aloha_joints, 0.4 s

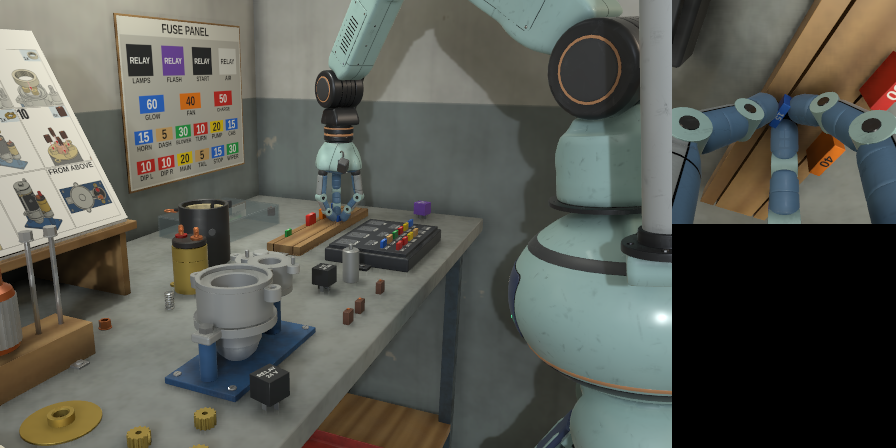R joints 28 44 91 6 37 -32, 469 -259 33, 1 0 -100, 100 1 1, 8, tips 0 -13 147, 10 6 147, -10 6 148. Torso joints 282. Base. Camera -36 836 329, 41 -88 -26, -91 -42 0
[0.483, 0.772, 1.597, 0.100, 0.653, -0.567, 0.06, 0.000, -0.013, 0.147, 0.010, 0.006, 0.147, -0.010, 0.006, 0.148, 0.282, 0.000, 0.000, 0.000]

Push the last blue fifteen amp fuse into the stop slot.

[0.483, 0.772, 1.597, 0.100, 0.653, -0.567, 0.30, 0.000, 0.022, 0.119, -0.029, -0.017, 0.105, 0.031, -0.018, 0.103, 0.282, 0.000, 0.000, 0.000]
